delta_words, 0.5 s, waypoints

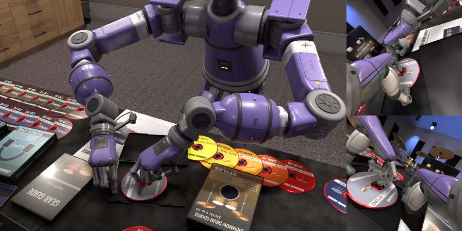R -151 575 505, 13 88 -45, 6 -46 -88, 0, tips 21 44 80, 17 49 125, 6 44 74, -10 40 66. L -48 575 538, -1 100 -1, 96 1 30, 32, tips 15 -14 109, 16 -80 110, 6 -43 74, -10 -40 66. Camera 585, 0 57 82, 100 0 0

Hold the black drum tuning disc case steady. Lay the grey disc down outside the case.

R right 1 down 7 away 1 tipaway 1t500500500i500500499m499500500r500500500 L left 7 down 1 near 2 open 1t500500500i500500500m500500500r500500500
